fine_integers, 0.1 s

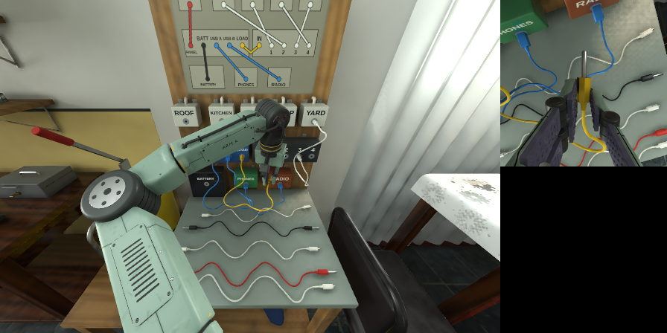R 720 -70 222, 23 -6 -97, -32 -95 -1, 15. Base. Head 0 33. Camera 245 0 579, 84 0 -54, 0 -100 0
72033,-6959,22227,30522,-5007,3757,1452,0,0,0,0,5700

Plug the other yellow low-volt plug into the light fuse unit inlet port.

75107,-5102,24789,31048,-1652,3807,0,-2,0,0,12,5700
